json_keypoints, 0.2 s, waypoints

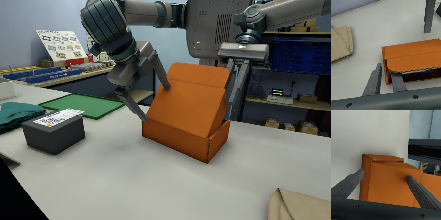R 617 -64 131, -59 14 -80, -77 19 61, 120. L 568 134 152, 57 -14 -81, -23 -97 0, 22. Base. Camera 1093 171 311, -86 -36 -37, -40 92 2
{"right": {"points": [687.5, -81.2, 226.5, 671.1, -77.0, 88.6, 562.7, -51.0, 173.4]}, "left": {"points": [499.0, 150.7, 248.9, 562.9, 113.7, 152.0, 572.5, 154.3, 151.8]}, "base": [0.0, 0.0, 0.000]}

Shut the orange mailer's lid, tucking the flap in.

{"right": {"points": [686.7, -80.7, 225.7, 671.4, -76.7, 87.7, 562.4, -50.5, 171.5]}, "left": {"points": [480.1, 140.4, 276.3, 516.5, 102.9, 166.3, 527.1, 143.3, 164.0]}}
